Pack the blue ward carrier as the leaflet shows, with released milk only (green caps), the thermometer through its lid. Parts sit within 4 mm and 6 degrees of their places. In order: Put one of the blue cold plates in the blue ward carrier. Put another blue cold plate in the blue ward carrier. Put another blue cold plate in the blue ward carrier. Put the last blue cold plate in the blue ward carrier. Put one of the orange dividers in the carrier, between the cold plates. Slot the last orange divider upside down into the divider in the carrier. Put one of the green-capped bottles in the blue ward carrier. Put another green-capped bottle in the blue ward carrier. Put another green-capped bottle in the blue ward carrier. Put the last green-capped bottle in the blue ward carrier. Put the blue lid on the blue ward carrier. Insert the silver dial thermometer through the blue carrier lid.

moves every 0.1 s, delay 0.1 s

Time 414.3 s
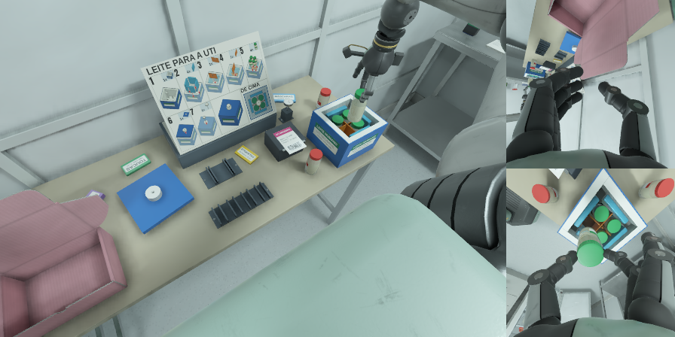C555 R586626408502600504523496597037t500472645i523580644m500526646r477585642e600542335 L352596260524571566406500535024t500521645i523480647m500480647r477480647e379549150

hold
hold
hold
R500499499
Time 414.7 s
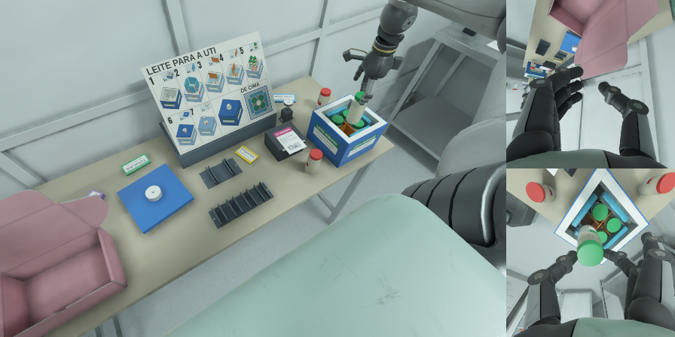C555 R587628409502600505524495597037t500472645i523580644m500526646r477585642e600543335 L352595260524571566406500535024t500521645i523480647m500480647r477480647e379549150

hold
R499499499
R499499499
hold
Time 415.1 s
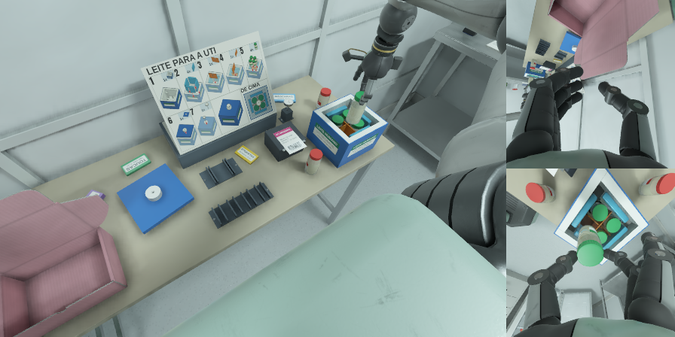C555 R587628409502600505524495597037t500472645i523580644m500526646r477585642e600543335 L352596260524571566406500535024t500521645i523480647m500480647r477480647e379549150

hold
R501509499500500501500t500509498i500499500m500486496
R501520500500500502500t500506499m500489497
R501529500t500505499i500499500m500491498
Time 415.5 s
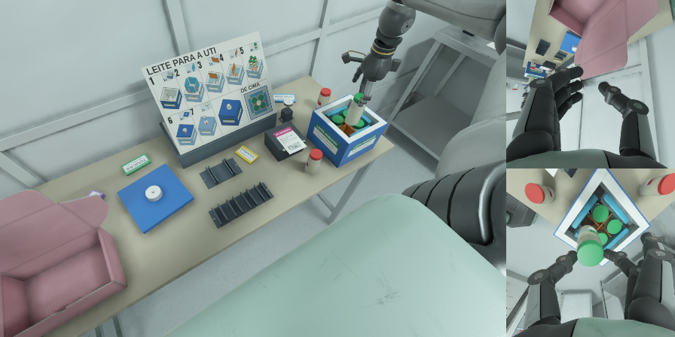C555 R587631409502600505524495597037t500472645i523579645m500526646r477585642e600543336 L352596260524571566406500535024t500521645i523480647m500480647r477480647e379549150

R501533499t500504499m500493498r500501499e495509504
R501535498t500504499i500502499m500494498r500502498
R501535498i500505498m500495499r500503498
R501535498501500500500t500503499i500507497m500495499r500501499
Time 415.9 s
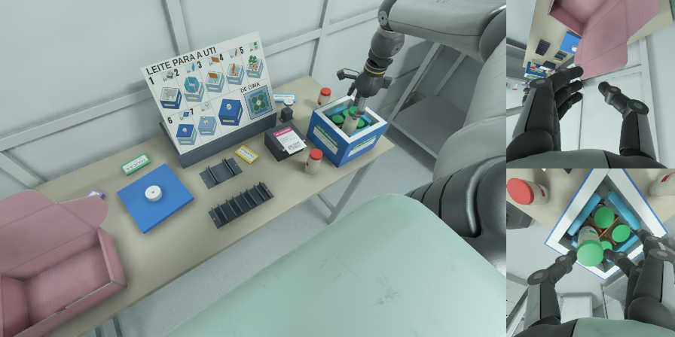C555 R587646409501600504524496597038t500471645i523580644m500527646r477586642e598547337 L352595260524571566406500535024t500521645i523480647m500480647r477480647e379549150

R501534499i500507496m500496499r500501499
R500529499i500505497r500502499
R501524499i500505497r500503498
R501516499t500503500r500503498
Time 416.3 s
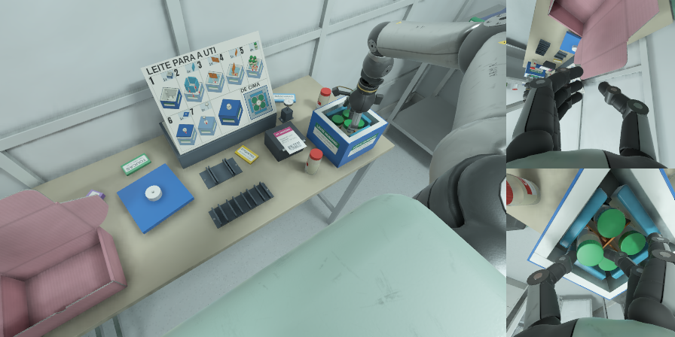C555 R587660409501600505524495597039t500471645i523587640m500527646r477588640e595553339 L352595260524571566406500535024t500521645i523480647m500480647r477480647e379549150

R501510499i500503498m500496499r500503498
R500504498i500502498
R500501498
Rt500502499i500501499r500501499
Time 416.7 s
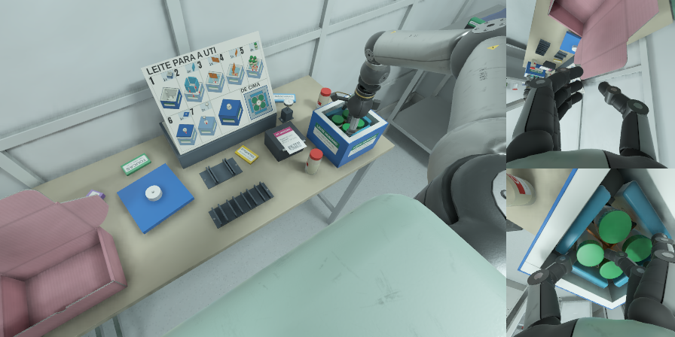C555 R587664409501600505524495597039t500471645i523591638m500527646r477591638e594556340 L352595260524571566406500535024t500521645i523480647m500480647r477480647e379549150

hold
Rm500497500
Rt500501500m500499500
R501498499t500500501i500499500m500501500r500499501
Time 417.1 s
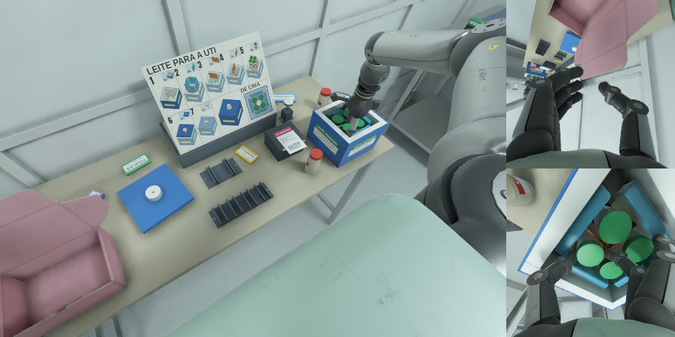C555 R587665409501600505524495597039t500471645i523591637m500527646r477591637e594556340 L352595260524571566406500535024t500521645i523480647m500480647r477480647e379549150

R501489499t500499501
R501478499t500499500m500501500r500500501
R499465498t500499500i500501500
R494461497501497500500t500498500i500504498r500503497
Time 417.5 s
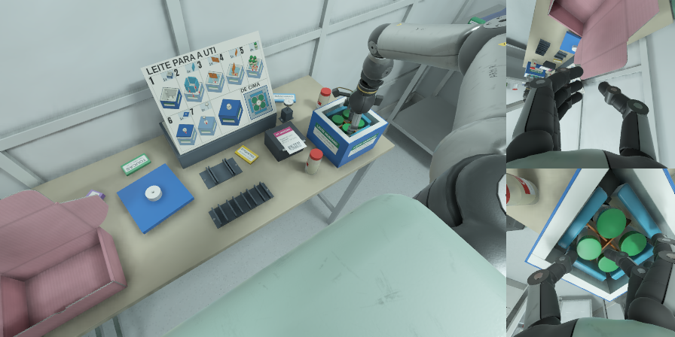C555 R587658409501600505524495597041t500470645i523590638m500529646r477592638e595554339 L352595260524571566406500535024t500521645i523480647m500480647r477480647e379549150

R479472490502488501500t500495500i500508495m500504500r500505496
R463487484504478503500t500492499i500508494m500508500r500509493
R454497481505473504500t500490499i500507495m500511500
R452502480505472504500t500491499i500505496m500509500
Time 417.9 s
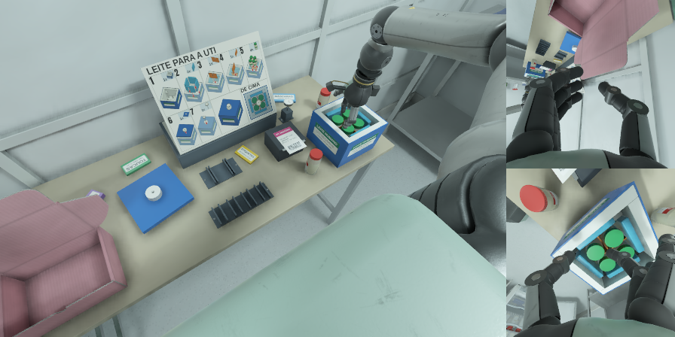C555 R576649405497599510502490600051t500465645i523598633m500534646r477596635e602550334 L352595260524571566406500535024t500521645i523480647m500480647r477480647e379549150

R451504480506471504500t500494500e505499496 Le499501501
R452505479506471504500r500504496e502498498
R451504479506472504500i500501499r500503497
R452504479506472504500r500503497
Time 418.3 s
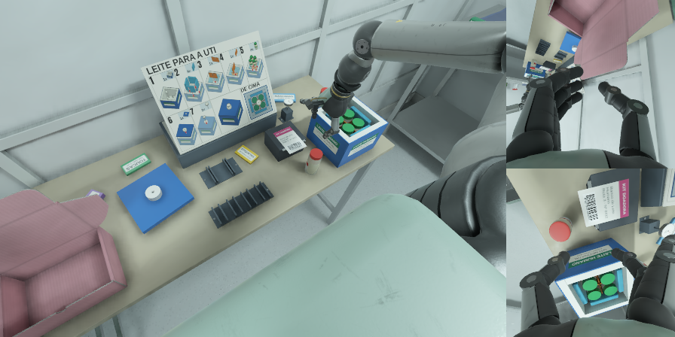C555 R551650396485598515456480588065t500458645i523601631m500540646r477600632e605550332 L352595260524571566406500535024t500521645i523480647m500480647r477480647e379549151

R451505479506471504500
R452505480507472503500i500502498r500503497
R451505480508472503500
R451504480508472503500e484498511
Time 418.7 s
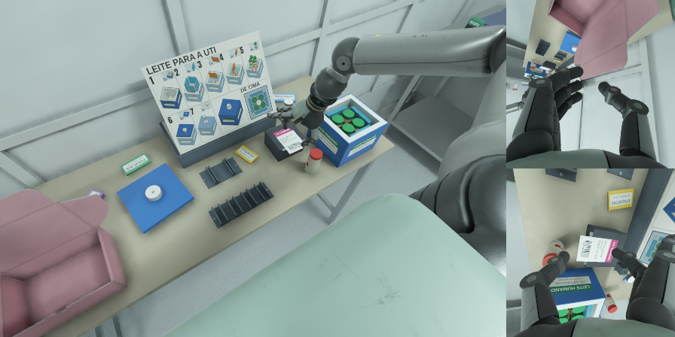C555 R532652388476596517428471563065t500457645i523601631m500541646r477599632e603550334 L352595260524571566406500535024t500521645i523480647m500480647r477480647e379549151

R451504479509472503500r500503498e484501513
R452503480510473503500e483506511 Le499500501
R453504480510473502500r500503497
R452504480511473502500
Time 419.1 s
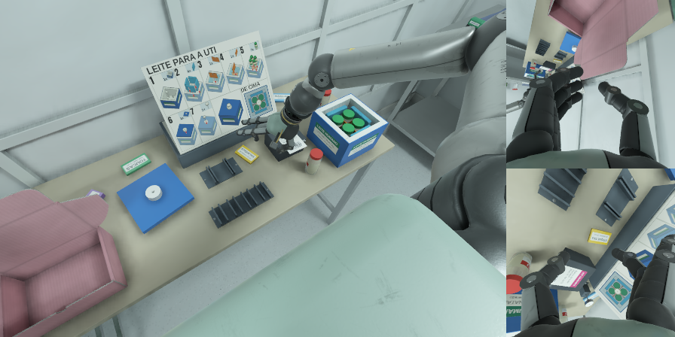C555 R510654380466592517411462524065t500457645i523601631m500541646r477601631e596551339 L352595260524571566406500535024t500521645i523480647m500480647r477480647e379549151

R452505480512474503500
R452505480512475503500
R451504480513474502500e469503515
R452504480514475502500e467503514
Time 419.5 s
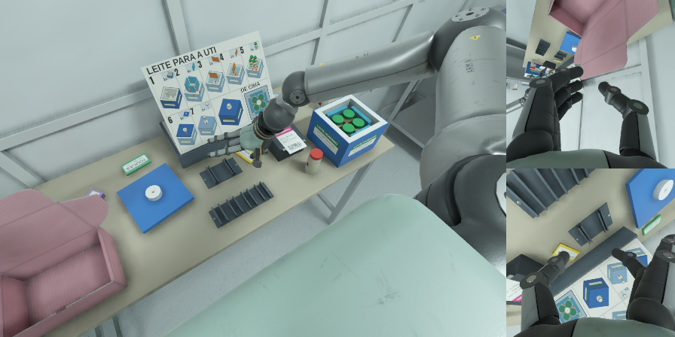C555 R489657371456588518411459481065t500457645i523601631m500541646r477602629e586554345 L352595260524571566406500535024t500521645i523480647m500480647r477480647e379549150

R451504480515475503500e467506512
R453505480516475503500e466508510
R453505480516475503500e465508509
R453505480516475503500e462510507
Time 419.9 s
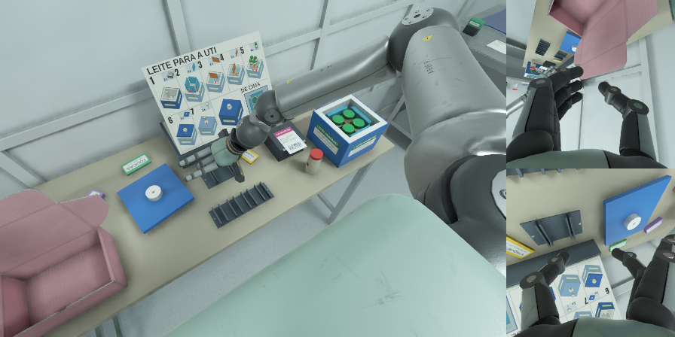C555 R467659363447582519427467440065t500457645i523601631m500541646r477603629e571556350 L353595260524571566406500535024t500521645i523480647m500480647r477480647e380549150

R452504481516476503500e461511505
R452505481516476503500e458511503
R453511482515477503500
R456518485513479503500e463523497
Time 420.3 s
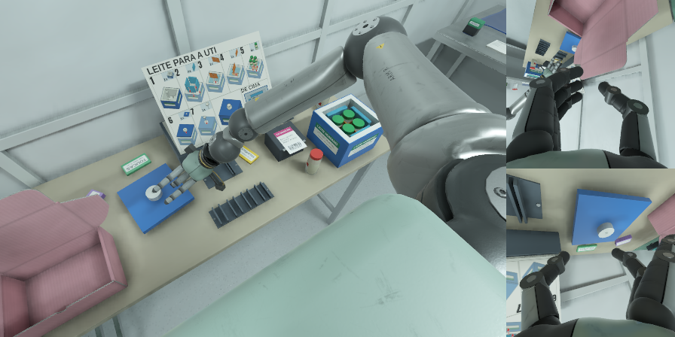C555 R445662355437576517455482412065t500457645i523601631m500541646r477603629e554561353 L353595260524571566406500535024t500521645i523480647m500480647r477480647e380549150

R461527489510484502500e465530493
R468533494507489501500e465531490
R479529498504495501500e472523491
R489522500502498501500
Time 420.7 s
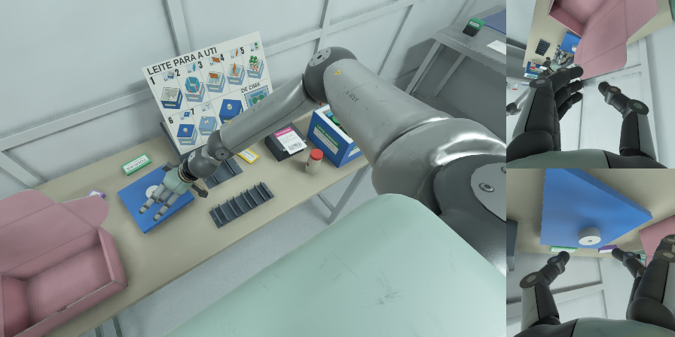C555 R429674351433573513476494403065t500457645i523601631m500541646r477603629e538572350 L353596260524571566406500535024t500521645i523480647m500480647r477480647e380549150

R497512500
hold
hold
hold
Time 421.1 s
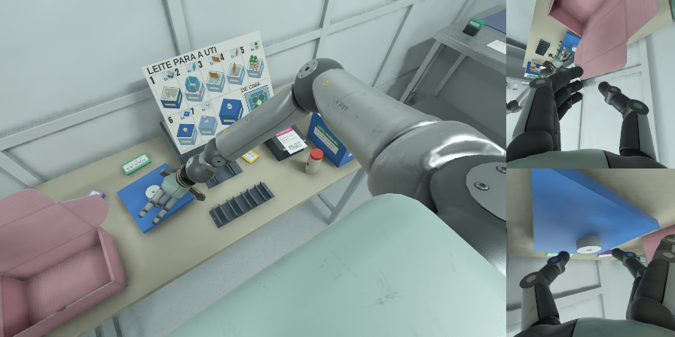C555 R427678351432572513477495403065t500457645i523601631m500541646r477603629e534576348 L353595260524571566406500535024t500521645i523480647m500480647r477480647e380549150

hold
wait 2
R502498500
hold
R502499500
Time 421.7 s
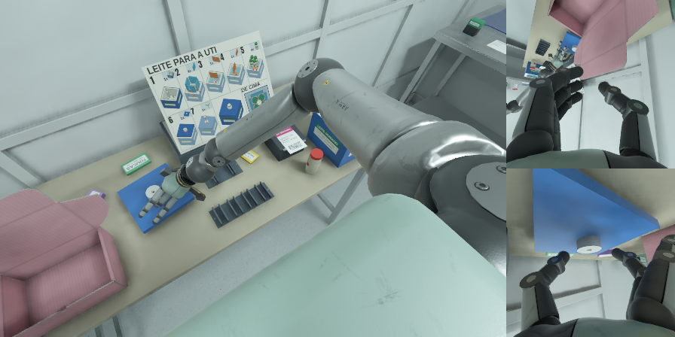C555 R427678351432572513476495403065t500457645i523601631m500541646r477603629e534576348 L353595260524571566406500535024t500521645i523480647m500480647r477480647e380549150

hold
hold
R495501502500500501500
R488504504
R486508504500501501500
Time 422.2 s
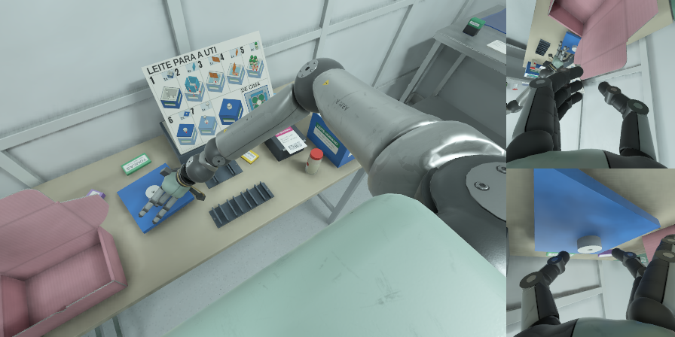C555 R426678352432572513476495403065t500457645i523601631m500541646r477603629e533576348 L353595260524571566406500535024t500521645i523480647m500480647r477480647e380549150

R488511502
R490512501
R492509502
R496505501
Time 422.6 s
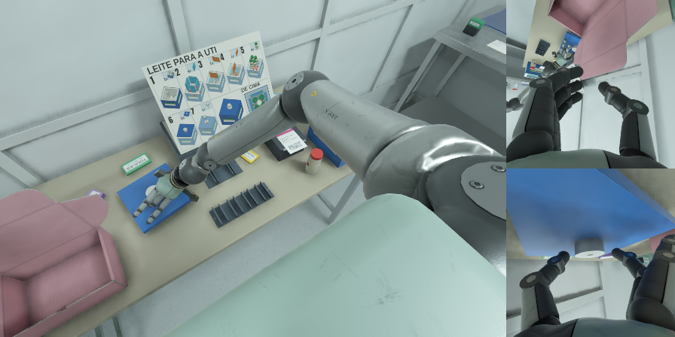C555 R420683353431571513476495403065t500457645i523601631m500541646r477603629e528581345 L353595260524571566406500535024t500521645i523480647m500480647r477480647e380549150

hold
hold
Rt500502500i500502498m500498500
Rt500505500m500495500
Rt500509500m500491500
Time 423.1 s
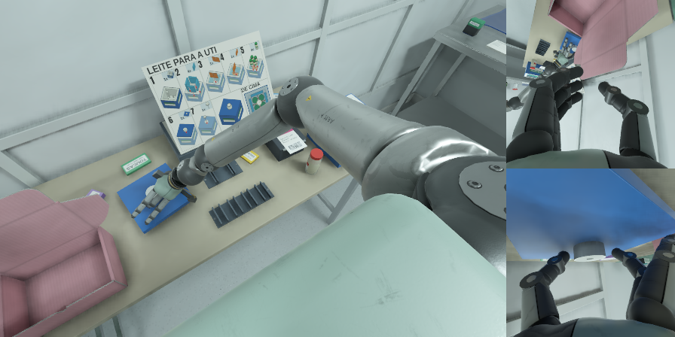C555 R418684354431571513476495403065t500458645i523601631m500540646r477603629e526582344 L353595260524571566406500535024t500521645i523480647m500480647r477480647e380549150

Rt500511500m500489500
Rt500508500m500493500
Rt500507499i500501499m500490498r500498502
Rt500515496i500499501m500478493r500495505
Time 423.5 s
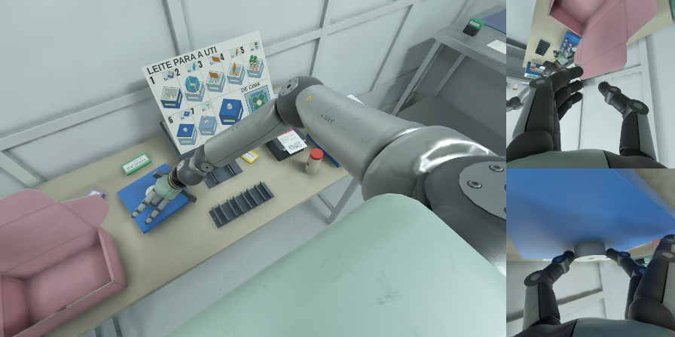C555 R418684354431571513476495403047t500466645i523600631m500531646r477603629e526582344 L353595260524571566406500535024t500521645i523480647m500480647r477480647e380549150

Rt500524492i500496503m500464486r500494505
R502497499t500525492i500494505m500463485r500494505
R502487499t500527491i500493505m500461484r500494505
R501474500i500493505r500494505
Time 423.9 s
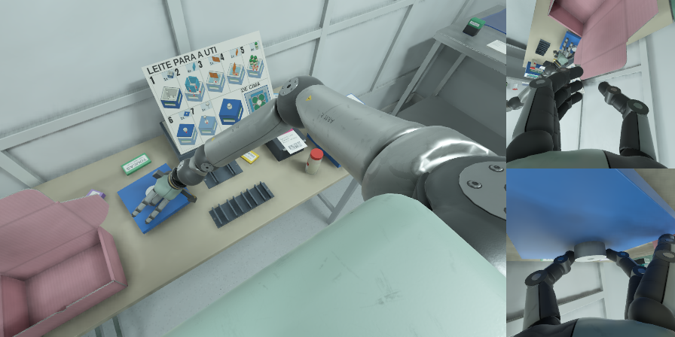C555 R419684353431571513476495403043t500468644i523596634m500529646r477597634e526582344 L353595260524571566406500535024t500521645i523480647m500480647r477480647e380549150

R503460502i500494504r500493505e508472511
R506450502500501500500i500494504r500495503e512465513
R512446504499503499500e519463513
R518448505499505499500i500495503r500497502e522465511
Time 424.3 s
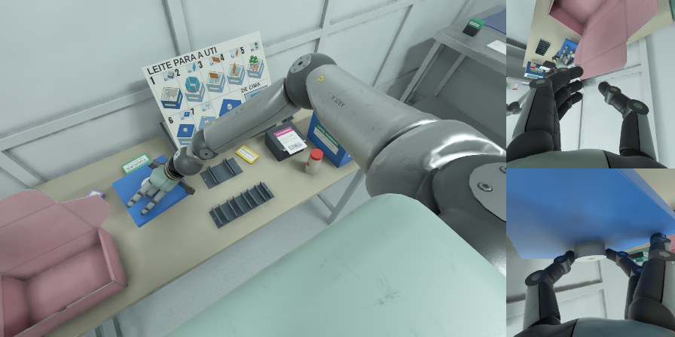C555 R420666354432572514474495403042t500468644i523588640m500528646r477589640e533568350 L353596260524571566406500535024t500521645i523480647m500480647r477480647e380549150

R525451509499507498500i500497502r500495503
R532455512498509498500
R540464514498511498500
R545472516498513497500i500499500r500498501
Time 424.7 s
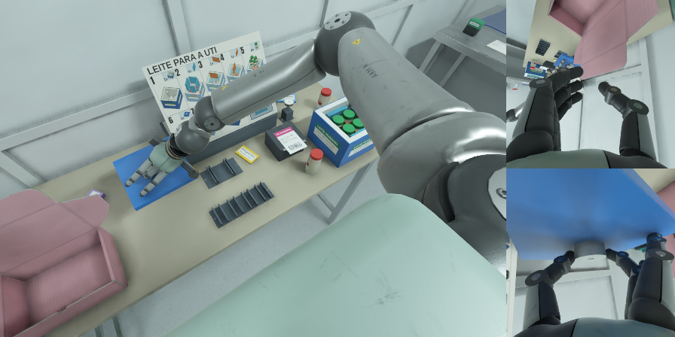C555 R432646358435574520463493407042t500468644i523586642m500528646r477584642e548555353 L353595260524571566406500535024t500521645i523480647m500480647r477480647e380549150

R549480517498515497500e534482500
R551486518498515497500
R552492519498515496500i500496502r500498501
R553496519498515496500
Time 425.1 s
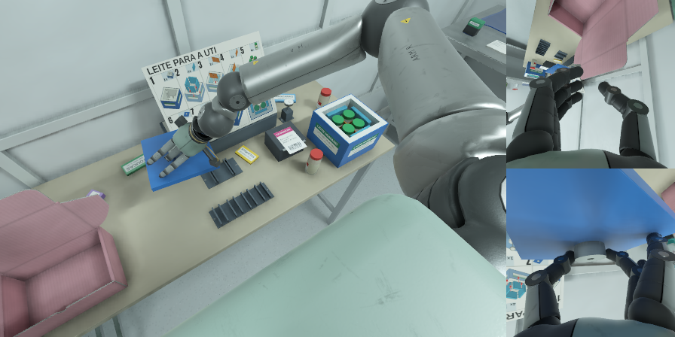C555 R450639365443576530446493416042t500468644i523586641m500528646r477583643e559550353 L353595260524571566406500535024t500521645i523480647m500480647r477480647e380549150

R553498519498515497500i500495503e533495493
R552499519498515497500e530496493
R553499519499516497500e529496491
R553498518499516498500e530497490
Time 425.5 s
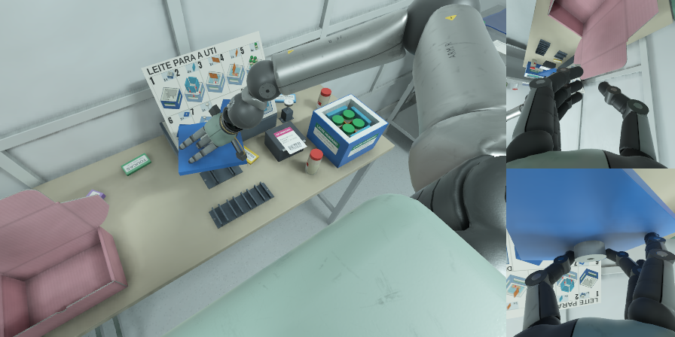C555 R472639374455580539429493430042t500468644i523584643m500528646r477582644e574548349 L353596260524571566406500535024t500521645i523480647m500480647r477480647e380549150

R553498519499516498500
R552498519500515498500
R552499518501515498500
R553498519501515498500
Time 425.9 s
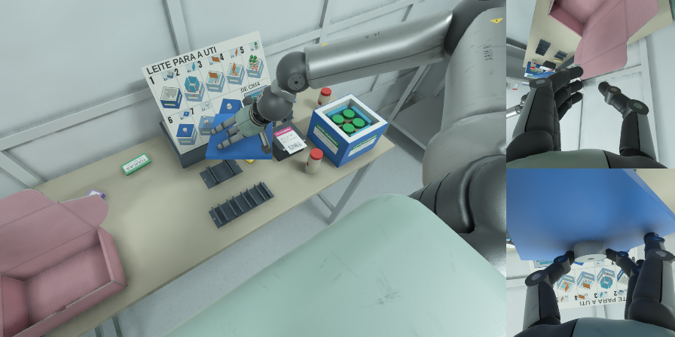C555 R498638383469582548413495452042t500468644i523583643m500528646r477582644e592548342 L352595260524571566406500535024t500521645i523480647m500480647r477480647e380549150

R552498519501515499500e526501485
R552499518501515499500e524501484
R551499518502515499500e522502485
R552499518502516499500
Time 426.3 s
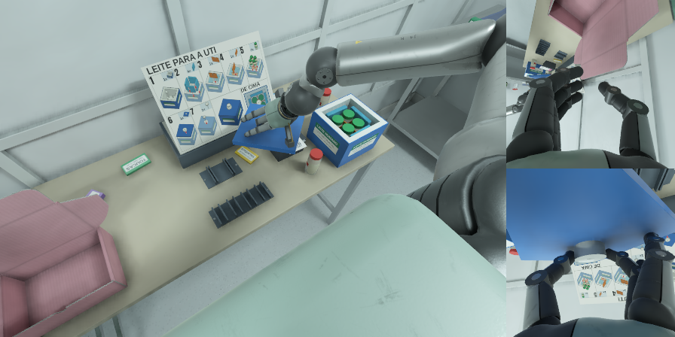C555 R517638390480581554405497470042t500468644i523583643m500528646r477582644e600549336 L352595260524571566406500535024t500521645i523480647m500480647r477480647e379549150

R551498518503516500500
R552498519504515500500
R551498518504515500500
R552499518504515500500
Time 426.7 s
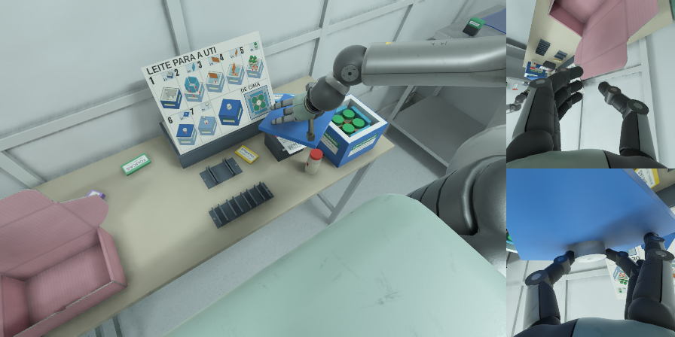C555 R540637399493579561400498492042t500468644i523583643m500528646r477582644e610551327 L352595260524571566406500535024t500521645i523480647m500480647r477480647e379549150

R552499518504515500500
R551498518504515500500
R551498519504515500500
R551499518504515500500
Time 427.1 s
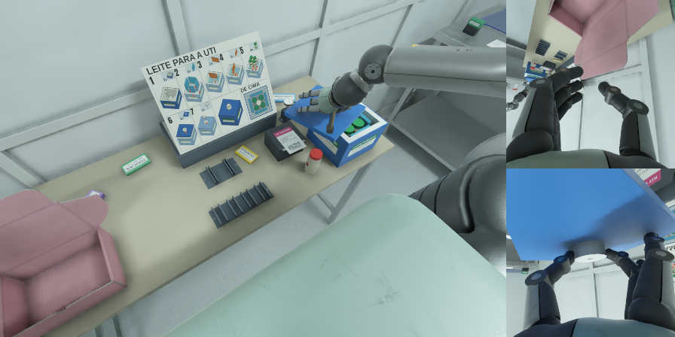C555 R563637407508576565401497515042t500468644i523583643m500528646r477582644e616553320 L352595260524571566406500535024t500521645i523480647m500480647r477480647e379549151

R549501518504515500500
R546504516504514499500
R531511510503509499500
R515516504502505500500
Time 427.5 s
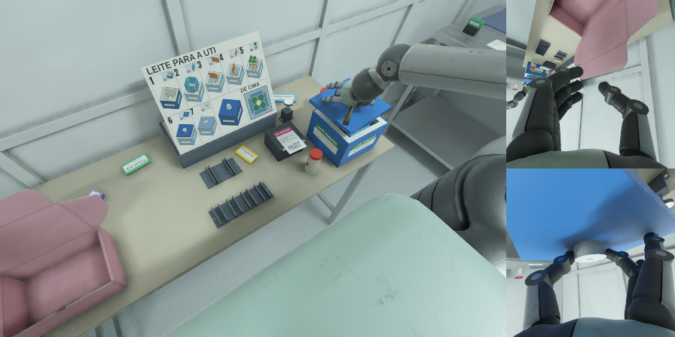C555 R584638415522572566407496536042t500468644i523583643m500528646r477582644e618554318 L352595260524571566406500535024t500521645i523480647m500480647r477480647e379549151

R505512500
R501503499500500500500
hold
hold
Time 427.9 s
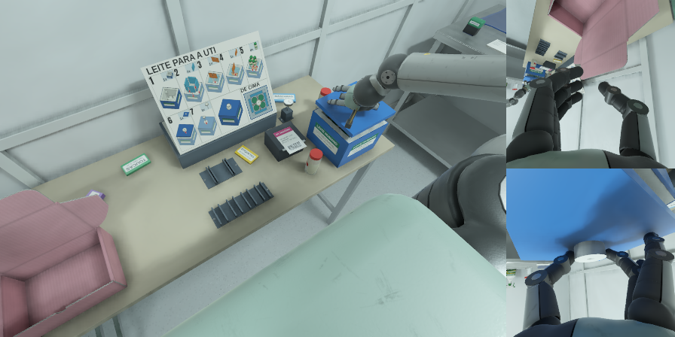C555 R588643417525571565409495540042t500468644i523583643m500528646r477582644e617554319 L352595260524571566406500535024t500521645i523480647m500480647r477480647e379549150

hold
hold
R499499499
hold
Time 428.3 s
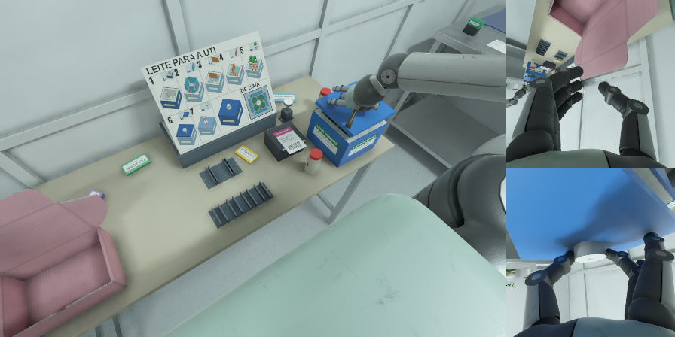C555 R588643417525571565408495540042t500468644i523583643m500528646r477582644e617554319 L352595260524571566406500535024t500521645i523480647m500480647r477480647e379549151

hold
hold
R500504497499500501500
R500509497497499503500
R501513498497499503500
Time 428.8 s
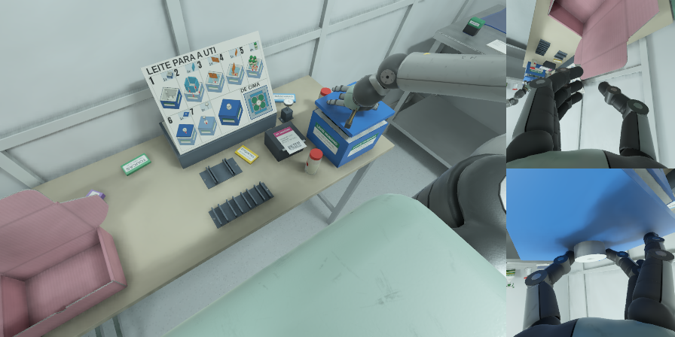C555 R588645416524573564408495540042t500468644i523583643m500528646r477582644e617554320 L352595260524571566406500535024t500521645i523480647m500480647r477480647e379549151

R501513498498500502500
R501512498
R500510498
R500505499
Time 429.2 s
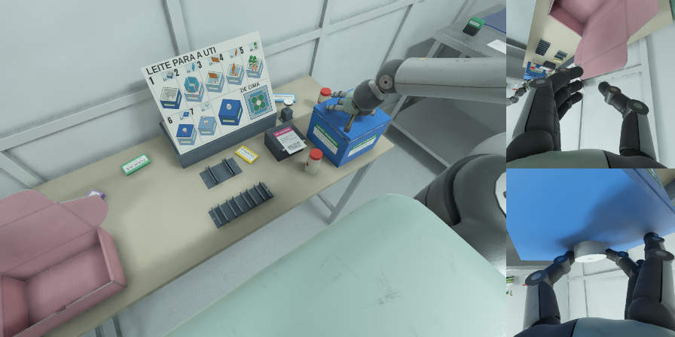C555 R588650416522575563408494540042t500468644i523583643m500528646r477582644e615555321 L352595260524571566406500535024t500521645i523480647m500480647r477480647e379549150

hold
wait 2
R501501499t500521494i500499500m500470489r500499500
Rt500507499m500489498
Rt500499500i500500501m500500501r500501500
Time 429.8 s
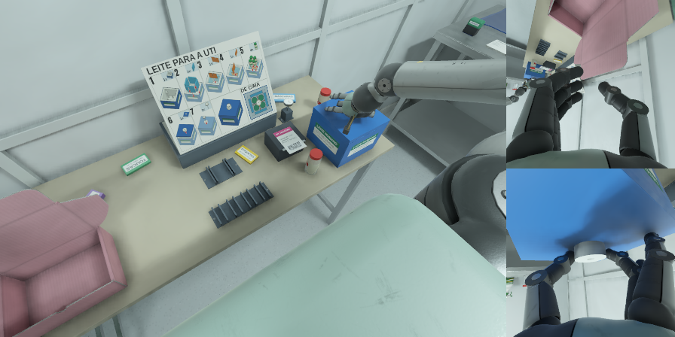C555 R588651416521575563408493540043t500468644i523584643m500529646r477581644e615555322 L352595260524571566406500535024t500521645i523480647m500480647r477480647e379549151

Ri500499501m500501500r500501500
Rt500499500i500499500
Rt500499500i500500499m500500499
Rt500497500i500499500m500502500
Rt500494500i500504498m500506500r500507496
